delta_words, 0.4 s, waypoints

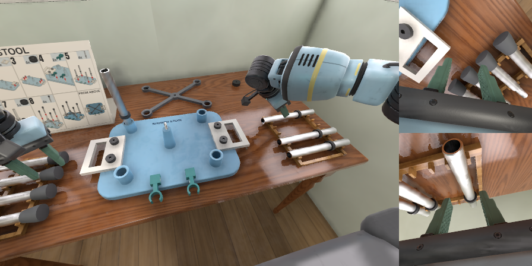R 308 374 464, 63 76 15, -24 0 97, 46. L -375 338 196, 1 100 -1, -74 0 -67, 45. Base. Camera 447, 0 74 68, 100 0 0

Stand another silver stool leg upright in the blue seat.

R right 2 down 49 away 2 ccw 1 L right 0 tipaway 0 B500500500
